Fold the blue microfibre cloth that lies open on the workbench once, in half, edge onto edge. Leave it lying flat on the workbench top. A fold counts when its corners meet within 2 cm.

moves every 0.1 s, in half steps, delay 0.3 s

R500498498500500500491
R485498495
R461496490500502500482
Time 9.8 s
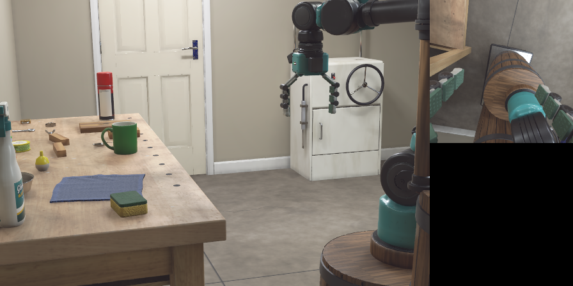C512 R561573663500600500597500524116

R434494483500504500500
R410494477500504500474
R397494475500504500500
R393494475500504502476
R393494475500504502500
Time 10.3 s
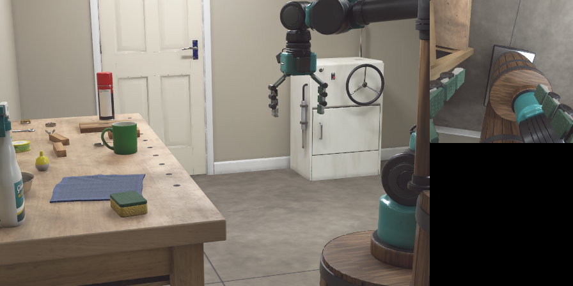C512 R548572659500600500598500521105

R393494475498506502489
R393492475498506502500
R395492475500504502488
R395494475500504502500
R395494475500504502488
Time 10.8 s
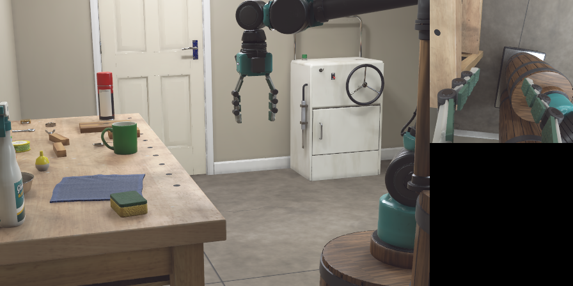C512 R519571652501600500599499517072

R393494475500506502500
R395492475498506502487
R395492475497504504500
R395492475499504504488
R395492475500504502500
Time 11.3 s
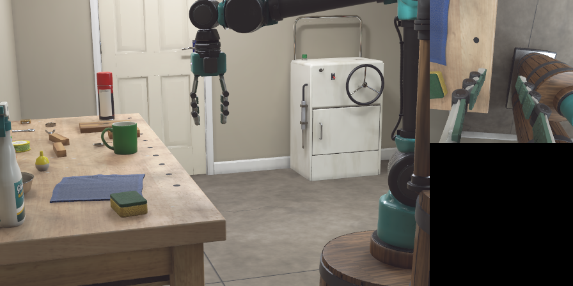C512 R490570645501600500599499512049

R397494475500504502500
R401494476500506502500
R408492477
R428494482500504502500
R453494488
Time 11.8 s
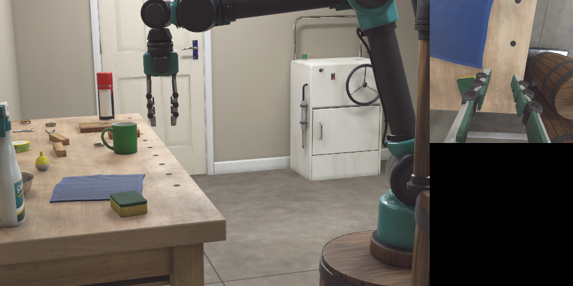C512 R461569638500600500600500508038

R477494494
R492496497
hold
hold
hold
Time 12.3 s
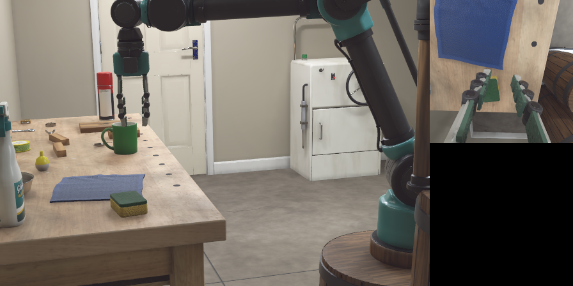C512 R449568635500600500600500506038

hold
hold
R504494501
R506494501
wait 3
R503516496
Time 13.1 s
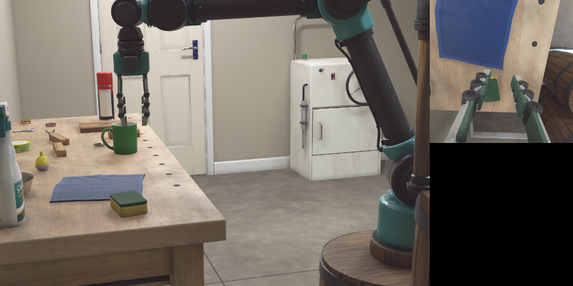C512 R449568636500600500600500506038

R503538492
R504560488500498500500
R504574487
R504580487
R504580487500498500500
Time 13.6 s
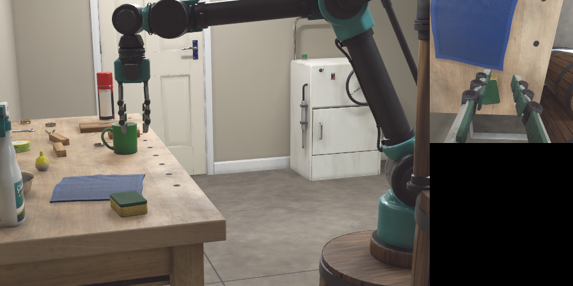C512 R449576634500600500600500507037

R504574488
R504566488
R504548490
R503530494
R502512498
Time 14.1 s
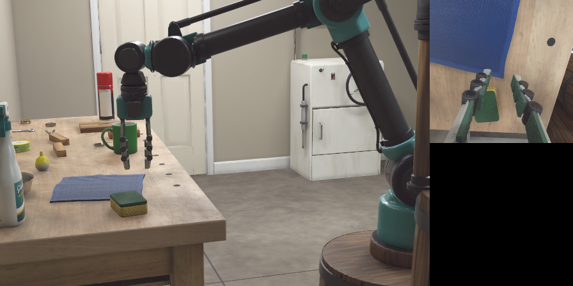C512 R450598631500600500600500508038

R502500498
hold
hold
R502516502
R501534504
R501536504
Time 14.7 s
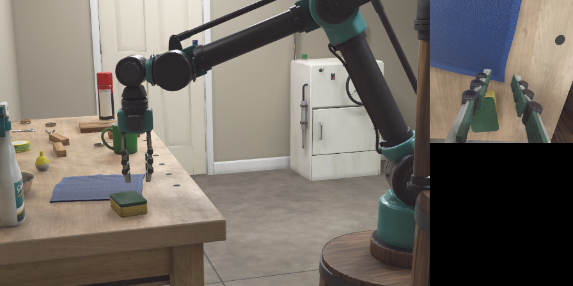C512 R450602630500600500600500508038

R504526503
R504518503
R502512500500500500495
R496504497
R494500497500500500486
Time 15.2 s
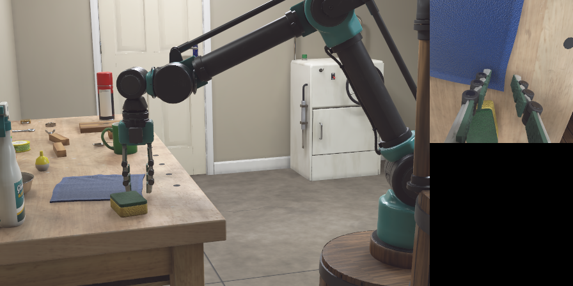C512 R450611632500600500600500508038

R492500499
R492498499500498500475
R492500499
R494500499500500500490
R496498499500502500494
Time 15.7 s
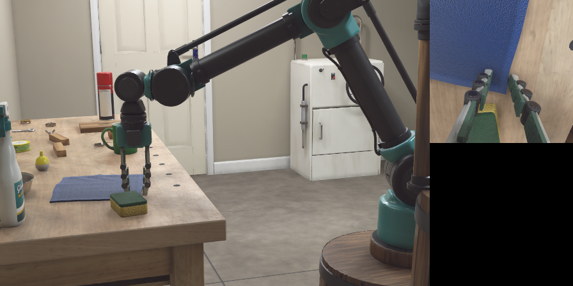C512 R448611631500600500600500508022

R496498499500500500494
hold
hold
R502498498
hold
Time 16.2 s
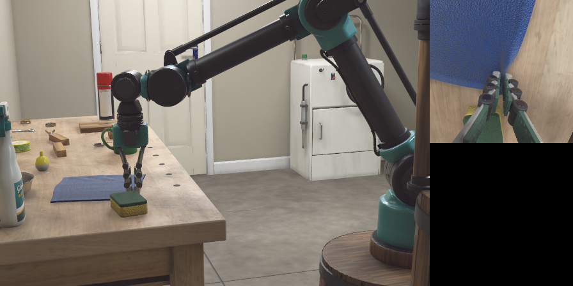C512 R447611631500600500600500509006

R502498498500500500490
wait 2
R498484500
R489468502
R476452508
R463444516
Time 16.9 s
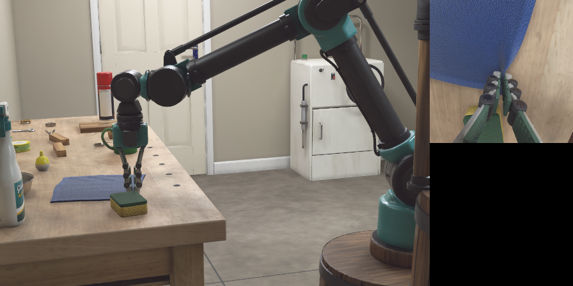C512 R446611631500600500600500509005

R447450526
R434464534
R426482535
R420494530
R419502515
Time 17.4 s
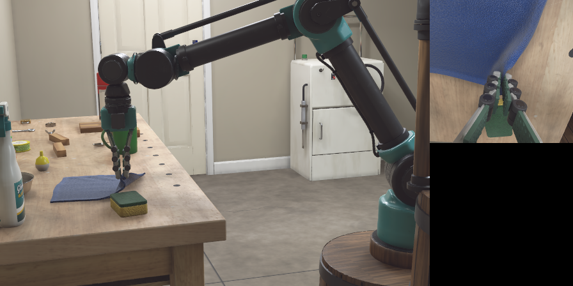C512 R436599636500600500600500509005

R417508497
R426510470
R437512449
R455520442
R470528445
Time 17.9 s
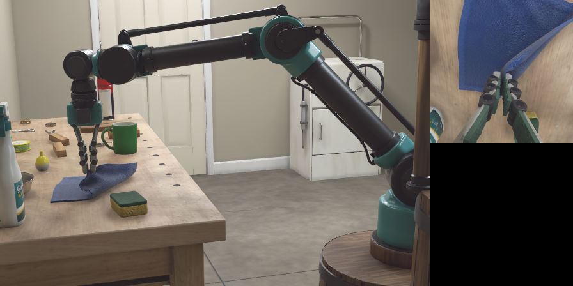C512 R414600639501600500600499508005

R486528463
R495522483
R501512496
hold
hold
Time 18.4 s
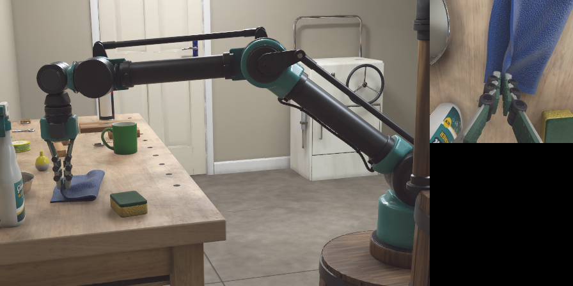C512 R404607627500600500600500509005

R502496500
R502496500500500500511
hold
hold
hold
R500496498500500500519
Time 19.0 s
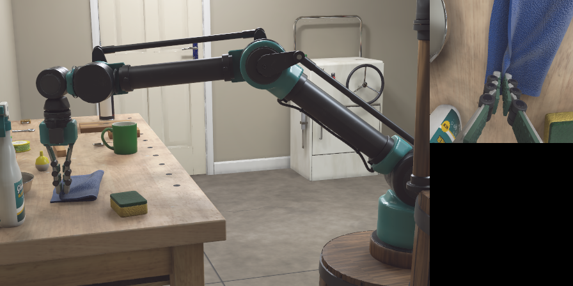C512 R404608627500600500600500509006

R496494499
R492492499500500500527
R490490498
R492486497
R496472497
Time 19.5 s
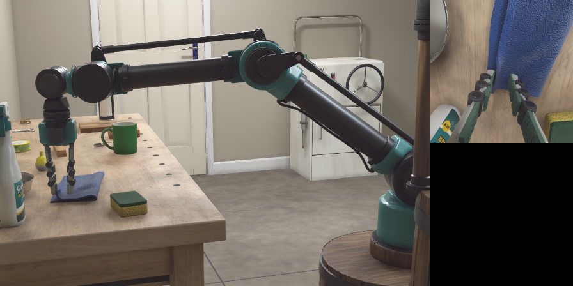C512 R403607627500600500600500509037

R500454498502500500522
R507432497
R513416496500500502539
R525412496
R535414498500500500523
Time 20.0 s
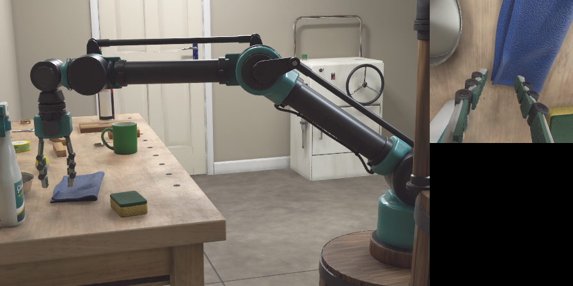C512 R402600626500600500600500509059

R540422500
R540434500
R532452501
R520466499
R510482500
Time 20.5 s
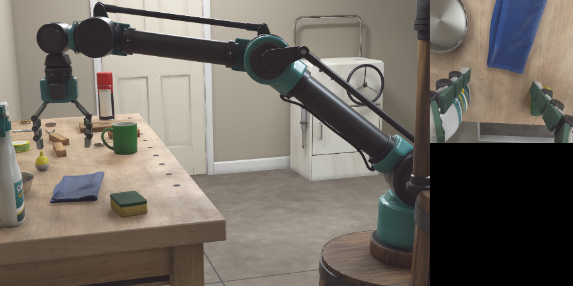C512 R409578626500600500600500509101

hold
hold
hold
hold
hold
